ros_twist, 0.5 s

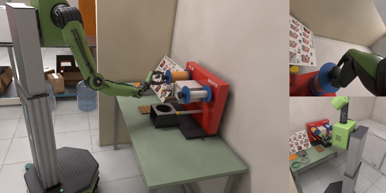R 615 -332 265, 92 -39 0, 29 68 67, 31, tips 15 15 125, 15 78 126, 7 44 74, -10 40 66. Base. Camera -342 -1272 775, 59 68 -44, 78 -62 8

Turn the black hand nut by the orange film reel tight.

twist: {linear: {x: 0.001, y: 0.002, z: 0.000}, angular: {x: 0.00, y: 0.00, z: 0.00}}
gripper: {position: 0.029}
thumb: {thumb_x: -0.001, thumb_y: 0.005, thumb_z: 0.000}
index: {index_x: 0.000, index_y: -0.004, index_z: 0.000}
middle: {middle_x: 0.000, middle_y: 0.000, middle_z: 0.000}
ring: {ring_x: 0.000, ring_y: 0.000, ring_z: 0.000}
cmd_vel: {linear: {x: 0.000, y: 0.000}, angular: {z: 0.000}}
